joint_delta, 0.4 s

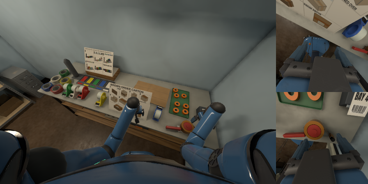R joints 43 10 103 0 -113 -43, 377 -499 165, 0 1 -100, 0 -100 -1, 94. L joints -31 6 116 0 -114 31, 418 8 208, 12 -6 -99, 0 -100 6, 94. Torso joints 845. Base. Head 0 52. Camera 101 -10 904, 62 1 -79, 0 -100 -1

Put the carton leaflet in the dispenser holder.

R504505489502504496500 L494505494497500505500 B546581393
